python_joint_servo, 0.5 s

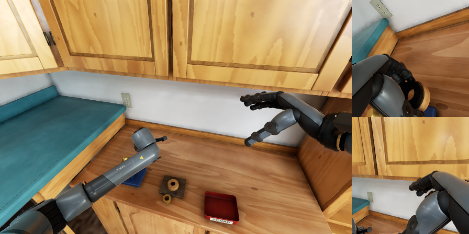R joints 31 59 -2 128 -108 56 -124, 479 -46 514, 19 75 -64, 92 9 38, 96, tips 17 -13 122, 29 106 123, 6 107 125, -18 107 121. L joints 19 42 -28 98 10 -86 77, 600 349 137, 0 0 -100, -70 -72 0, 50, tips 17 -10 124, 26 -77 125, 6 -75 125, -14 -43 56. Torso joints 691. Base. Camera 135 28 723, 79 26 -55, 31 -95 0
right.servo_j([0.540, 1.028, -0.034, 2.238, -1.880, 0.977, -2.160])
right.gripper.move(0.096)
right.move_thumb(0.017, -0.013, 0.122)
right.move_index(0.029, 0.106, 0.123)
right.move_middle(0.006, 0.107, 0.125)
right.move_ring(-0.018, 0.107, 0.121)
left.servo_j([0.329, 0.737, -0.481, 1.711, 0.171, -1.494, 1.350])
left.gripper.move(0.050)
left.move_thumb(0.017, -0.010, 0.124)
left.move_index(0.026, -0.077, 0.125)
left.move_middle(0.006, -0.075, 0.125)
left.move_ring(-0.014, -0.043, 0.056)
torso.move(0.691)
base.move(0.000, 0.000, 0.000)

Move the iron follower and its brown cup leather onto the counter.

right.servo_j([0.544, 1.028, -0.034, 2.237, -1.878, 0.979, -2.159])
left.servo_j([0.417, 0.622, -0.624, 1.456, 0.109, -1.308, 1.380])
left.gripper.move(0.035)
left.move_thumb(0.018, -0.024, 0.123)
left.move_index(0.025, -0.069, 0.124)
left.move_middle(0.006, -0.068, 0.123)
left.move_ring(-0.013, -0.043, 0.056)
torso.move(0.690)
